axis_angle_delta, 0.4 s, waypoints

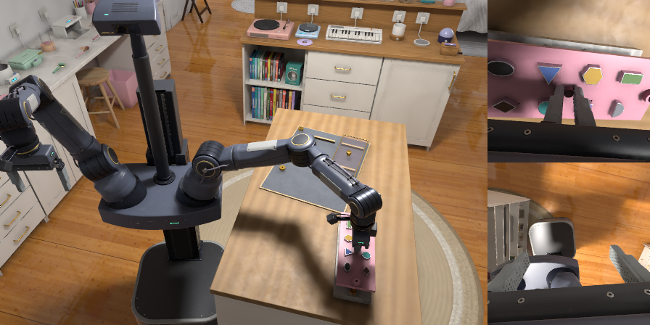R 397 -203 1284, 0 0 -100, 0 -100 0, 110. L 381 677 984, -12 11 -99, -97 20 14, 13. Base. Camera 1145 317 1983, -76 1 -65, 2 100 -1

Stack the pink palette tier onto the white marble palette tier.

right position: 0.0 0.0 0.0; rotation: 0.71 -0.71 0.01 0.1
left position: 0.0 0.1 -0.4; rotation: 0.18 -0.98 0.00 1.5; gripper: 0.0
base: 0.0 0.0 0.0
